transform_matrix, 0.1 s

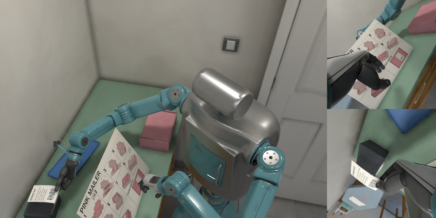R 693 -313 968, 86 51 0, 0 0 -100, 0, tips 15 41 124, 17 51 125, 6 45 63. L 412 -38 993, 2 -9 -100, -26 96 -9, 35, tips 15 -22 124, 21 -72 125, 4 -72 125. Base. Camera 833 494 2085, -49 -54 -68, -75 66 1
right matrix: 0.512 -0.004 0.859 0.693 -0.859 -0.001 0.512 -0.313 -0.001 -1.000 -0.004 0.968; gripper: 0.000; thumb: 0.015 0.041 0.124; index: 0.017 0.051 0.125; middle: 0.006 0.045 0.063
left matrix: -0.967 -0.255 0.017 0.412 -0.256 0.963 -0.090 -0.038 0.007 -0.092 -0.996 0.993; gripper: 0.035; thumb: 0.015 -0.022 0.124; index: 0.021 -0.072 0.125; middle: 0.004 -0.072 0.125
base: 0.000 0.000 0.000

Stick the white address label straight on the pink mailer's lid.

right matrix: 0.513 -0.003 0.858 0.693 -0.858 0.000 0.513 -0.313 -0.002 -1.000 -0.002 0.969; thumb: 0.016 0.054 0.119; index: 0.019 0.039 0.120
left matrix: -0.967 -0.255 0.017 0.412 -0.256 0.963 -0.090 -0.038 0.007 -0.091 -0.996 0.993
